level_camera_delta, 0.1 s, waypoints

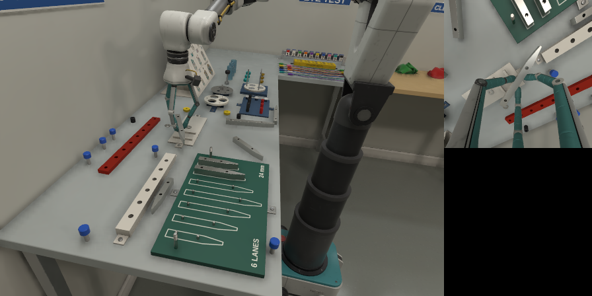R -112 394 744, 0 100 1, -96 1 -27, 23, tips 0 -12 201, 17 11 200, -18 11 200. Base. Camera 473, 4 54 84, 100 -7 0

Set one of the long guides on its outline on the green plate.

R544499383501451499485t500522492i495484496m504485496 B500500500
